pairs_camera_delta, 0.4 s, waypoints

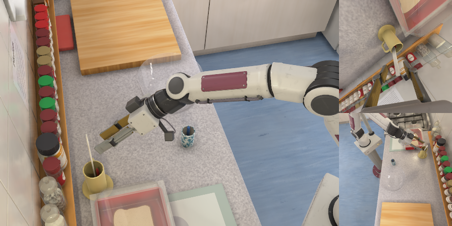R -180 77 1119, -78 50 39, -8 53 -84, 53. Camera 1117, 1 -62 -78

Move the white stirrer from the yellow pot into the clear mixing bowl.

position x=-42 y=+27 z=+21 rotation rx=+0.1 ry=-0.4 rz=+0.3 grip=-17
